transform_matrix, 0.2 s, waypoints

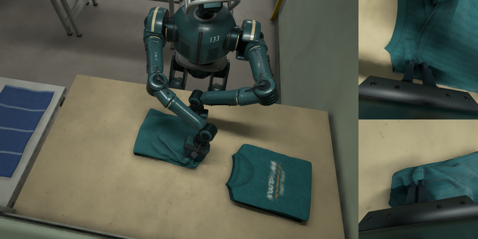R 545 36 834, 26 -34 -90, -8 -94 33, 5. L 372 45 824, 17 8 -98, -4 -100 -8, 19. Base. Camera 939 66 1934, -47 -9 -88, -20 98 1
right matrix: 0.962 -0.079 0.261 0.545 0.014 -0.941 -0.337 0.036 0.272 0.328 -0.905 0.834; gripper: 0.005
left matrix: 0.984 -0.040 0.172 0.372 -0.054 -0.996 0.076 0.045 0.168 -0.084 -0.982 0.824; gripper: 0.019
base: 0.000 0.000 0.000

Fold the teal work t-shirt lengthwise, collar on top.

right matrix: 0.962 -0.079 0.261 0.545 0.014 -0.942 -0.337 0.036 0.272 0.328 -0.905 0.834; gripper: 0.007
left matrix: 0.984 -0.041 0.173 0.372 -0.054 -0.996 0.076 0.041 0.169 -0.084 -0.982 0.823; gripper: 0.009
